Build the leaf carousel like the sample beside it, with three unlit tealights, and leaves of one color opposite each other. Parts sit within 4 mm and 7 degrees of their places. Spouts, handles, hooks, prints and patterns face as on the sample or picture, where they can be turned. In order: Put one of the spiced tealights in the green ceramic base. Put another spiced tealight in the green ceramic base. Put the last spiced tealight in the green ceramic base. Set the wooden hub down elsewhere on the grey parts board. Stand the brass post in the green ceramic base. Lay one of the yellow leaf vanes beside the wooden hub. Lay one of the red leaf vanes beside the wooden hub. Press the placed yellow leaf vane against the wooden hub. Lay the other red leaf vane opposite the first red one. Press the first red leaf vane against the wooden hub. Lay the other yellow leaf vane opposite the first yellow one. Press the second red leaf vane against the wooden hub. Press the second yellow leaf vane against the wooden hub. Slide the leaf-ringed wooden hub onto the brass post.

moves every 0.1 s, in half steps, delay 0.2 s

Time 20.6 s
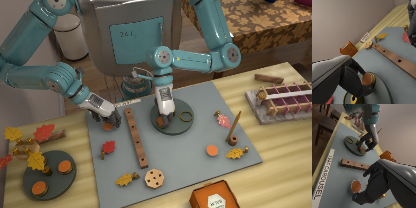C553 R455668358500600500595500468036t515512625i515582625m506544575e367636391 L503669361500600497470502595021t515479624i515431625m506455563e560644413

R500520500t500503500i500495500 Lt500501500i500497500
R500514500t500503500i500495500 L500498500t500502500i500496500
R500508500t500504500i500495500 L503482497t500508500i500488500m500501504
Rt500504500i500495500 L512464491t500510500i500484500m500502507
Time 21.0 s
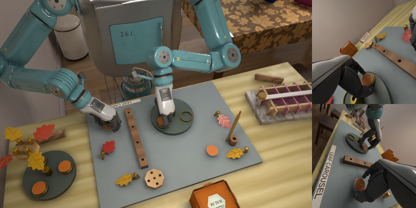C553 R455673358500600500595500468029t515516625i515576625m506544575e367637393 L503669361500600498470502595024t515481624i515429625m506455563e560644413

Rt500504500i500495500 L537458475t500508500i500489500m500501509
Rt500505500i500495500 L567462456i500496500
Rt500505500i500495500 L588472439502500499500m500499505e555464502
Rt500503499i500497499m500500499 L596484434e557464508
